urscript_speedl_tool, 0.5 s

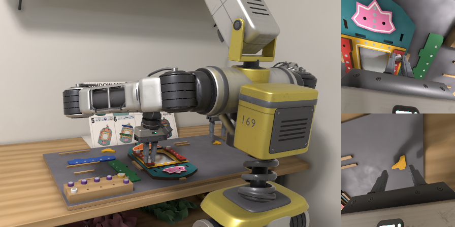R 247 447 1428, 0 100 0, 86 0 50, 58. L -45 453 1100, 0 100 0, -87 0 -50, 16. Base. Camera 509, 2 25 97, 100 -7 0

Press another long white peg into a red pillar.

speedl(in_tool([0.000, 0.000, 0.000, 0.00, 0.00, 0.00]), a=5) # right
rq_move(121) # right
speedl(in_tool([0.001, 0.001, 0.011, 0.00, 0.00, 0.00]), a=5) # left
rq_move(255) # left
set_base([0.000, 0.000, 0.000])
